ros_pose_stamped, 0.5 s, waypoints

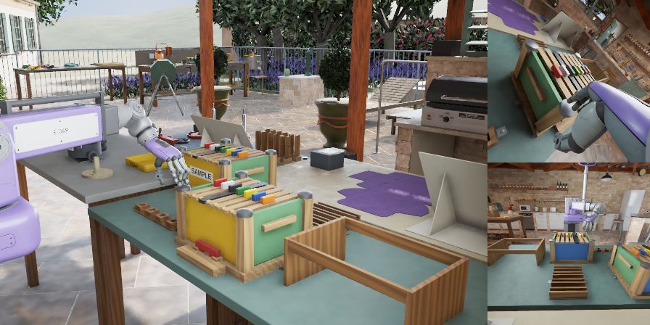R 596 121 978, 3 -4 -100, 50 -87 5, 58, tips 15 12 122, 22 91 122, 4 81 119, -13 84 120, -28 84 106. Base. Camera -146 -1085 1398, 62 74 -25, 76 -65 0
pose: {position: {x: 0.5962, y: 0.1212, z: 0.9776}, orientation: {x: 0.966, y: 0.258, z: 0.006, w: 0.025}}
gripper: {position: 0.0584}
thumb: {thumb_x: 0.0151, thumb_y: 0.0125, thumb_z: 0.1220}
index: {index_x: 0.0216, index_y: 0.0913, index_z: 0.1224}
middle: {middle_x: 0.0045, middle_y: 0.0806, middle_z: 0.1188}
ring: {ring_x: -0.0126, ring_y: 0.0836, ring_z: 0.1197}
little: {little_x: -0.0282, little_y: 0.0843, little_z: 0.1058}
base: {forward: 0.0000, left: 0.0000, turn_left: 0.000}

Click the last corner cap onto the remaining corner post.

pose: {position: {x: 0.5944, y: 0.1232, z: 0.9609}, orientation: {x: 0.966, y: 0.257, z: -0.001, w: 0.000}}
gripper: {position: 0.0571}
thumb: {thumb_x: 0.0145, thumb_y: 0.0124, thumb_z: 0.1219}
index: {index_x: 0.0215, index_y: 0.0942, index_z: 0.1222}
middle: {middle_x: 0.0031, middle_y: 0.0726, middle_z: 0.1189}
ring: {ring_x: -0.0126, ring_y: 0.0834, ring_z: 0.1197}
little: {little_x: -0.0277, little_y: 0.0846, little_z: 0.1056}
base: {forward: 0.0001, left: 0.0000, turn_left: 0.000}
